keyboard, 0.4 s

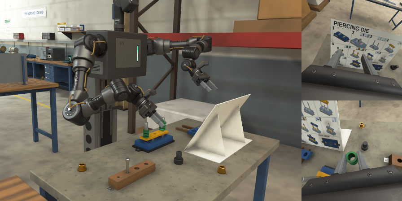R 69 354 1167, 73 65 -21, -27 -1 -96, 31. L 359 227 1455, 61 57 -55, -67 0 -74, 60. Camera 506, 1 21 98, 100 -4 0

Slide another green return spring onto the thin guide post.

R> d6 r24 w91 q15 x11
